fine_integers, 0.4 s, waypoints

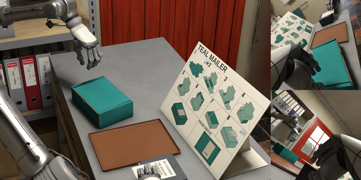R 412 -496 938, 53 66 -53, 33 41 85, 21, tips 15 32 134, 25 69 135, 7 69 135, -11 70 131. L 617 51 1017, 0 0 -100, -18 98 0, 26, tips 15 -30 134, 25 -72 135, 7 -71 135, -12 -73 131. Base. Camera -217 -1164 1864, 56 62 -55, 74 -67 0
41225,-49643,93784,8249,23583,13103,2104,1549,3190,13412,2494,6933,13529,669,6896,13504,-1130,6984,13136,61722,5131,101715,2885,-31262,-1,2553,1511,-2966,13429,2513,-7163,13537,673,-7116,13509,-1167,-7252,13112,0,0,0

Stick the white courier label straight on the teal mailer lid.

41376,-49221,93890,8248,23671,13102,2110,1537,3212,13406,2493,6954,13531,668,6896,13500,-1129,6984,13132,61744,5109,101712,2884,-31259,-9,2572,1496,-2992,13459,2516,-7176,13540,674,-7112,13512,-1168,-7181,13110,14,6,3
